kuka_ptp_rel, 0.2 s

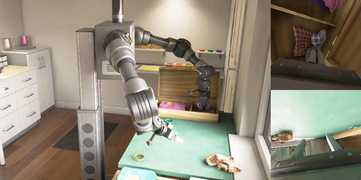R joints 42 62 -119 123 35 -26 43, 359 -237 89, 60 50 -62, -64 77 -1, 70. L joints 78 11 -118 62 -75 -23 136, 606 292 86, 19 48 -86, 15 85 51, 3. Torso joints 802. Base. Camera 209 -1473 742, -4 95 -31, 100 4 1

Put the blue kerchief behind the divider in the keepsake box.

L: PTP_REL {A1 -1.19, A2 -2.39, A3 -0.13, A4 -4.31, A5 0.06, A6 1.22, A7 -1.34}
L: GRIP(3.6)
